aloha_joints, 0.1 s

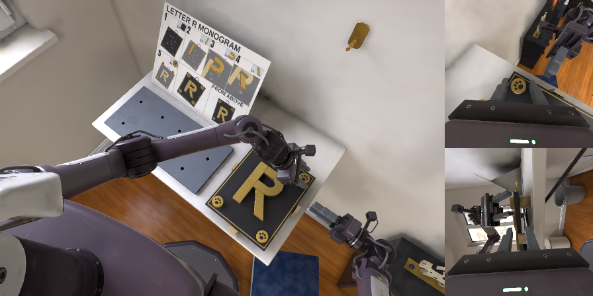R joints 23 52 -73 47 43 88 -12, 437 -320 22, 25 97 0, 0 0 -100, 26. L joints 48 -11 -58 52 -50 -28 -146, 508 -258 49, 13 -62 -78, -98 -20 0, 46. Torso joints 744. Base. Camera 125 -172 906, 39 20 -90, 41 -91 -2
[0.841, -0.183, -1.018, 0.915, -0.873, -0.486, -2.545, 0.41, 0.393, 0.915, -1.270, 0.819, 0.745, 1.528, -0.204, 0.23, 0.744, 0.000, 0.000, 0.000]

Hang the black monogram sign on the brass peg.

[0.841, -0.181, -1.016, 0.920, -0.877, -0.487, -2.541, 0.41, 0.397, 0.918, -1.276, 0.825, 0.747, 1.522, -0.203, 0.23, 0.744, 0.000, 0.000, 0.000]
